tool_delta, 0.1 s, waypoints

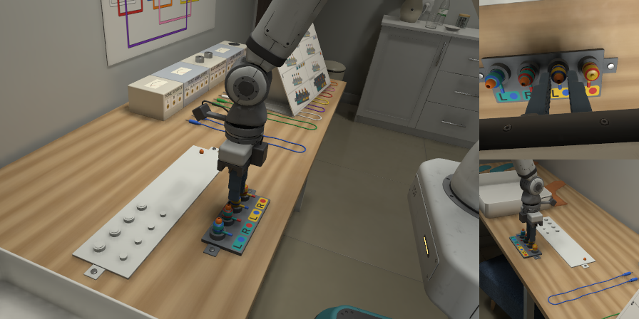R 35 411 553, 0 100 0, 36 0 93, 20. Base. Camera 464, 5 52 85, 100 -10 0

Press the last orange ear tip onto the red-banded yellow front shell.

R509509485500500499500 B501500500
